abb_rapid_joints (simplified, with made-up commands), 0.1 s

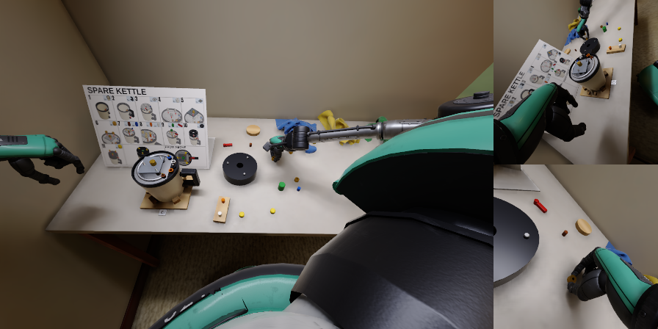R joints 51 82 -84 105 30 -37 73, 440 -418 15, 0 -1 -100, 97 -25 0, 4, tips 15 32 124, 16 59 126, 7 44 70, -9 40 62, -21 39 56. L joints 68 46 -58 76 100 -77 -58, 545 202 198, 1 0 -100, -16 99 0, 22, tips 15 -21 124, 15 -73 125, 6 -43 74, -10 -40 66, -21 -39 60. Torso joints 317. Base. Head -32 48. Camera 91 -42 568, 52 -35 -77, -53 -85 3
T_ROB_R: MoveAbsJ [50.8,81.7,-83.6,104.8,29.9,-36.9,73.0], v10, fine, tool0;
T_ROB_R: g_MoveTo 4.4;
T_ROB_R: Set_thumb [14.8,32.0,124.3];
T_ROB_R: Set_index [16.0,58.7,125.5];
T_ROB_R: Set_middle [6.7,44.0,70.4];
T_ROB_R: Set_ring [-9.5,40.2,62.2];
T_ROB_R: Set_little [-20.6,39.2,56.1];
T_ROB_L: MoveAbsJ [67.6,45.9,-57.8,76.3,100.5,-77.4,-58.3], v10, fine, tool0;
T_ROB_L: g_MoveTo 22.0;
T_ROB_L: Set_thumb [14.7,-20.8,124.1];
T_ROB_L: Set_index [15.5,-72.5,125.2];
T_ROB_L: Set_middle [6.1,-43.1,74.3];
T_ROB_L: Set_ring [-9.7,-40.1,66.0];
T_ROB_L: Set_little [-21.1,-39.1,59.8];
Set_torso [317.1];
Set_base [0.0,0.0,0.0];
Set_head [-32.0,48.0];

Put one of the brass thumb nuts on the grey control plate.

T_ROB_R: MoveAbsJ [50.9,81.7,-83.6,104.8,30.0,-36.9,72.9], v10, fine, tool0;
T_ROB_R: g_MoveTo 0.0;
T_ROB_R: Set_thumb [16.5,43.2,121.0];
T_ROB_R: Set_index [17.7,48.6,122.4];
T_ROB_R: Set_middle [6.7,44.0,67.4];
T_ROB_R: Set_ring [-9.5,40.2,59.5];
T_ROB_R: Set_little [-20.4,39.7,54.6];
T_ROB_L: MoveAbsJ [67.6,45.9,-57.8,76.2,100.5,-77.4,-58.3], v10, fine, tool0;
T_ROB_L: g_MoveTo 22.2;
T_ROB_L: Set_thumb [14.6,-20.9,124.1];
T_ROB_L: Set_index [15.4,-71.4,125.6];
T_ROB_L: Set_middle [6.1,-43.3,74.2];
T_ROB_L: Set_ring [-9.8,-40.1,65.1];
T_ROB_L: Set_little [-21.5,-39.7,59.3];
Set_base [0.0,0.1,0.0];
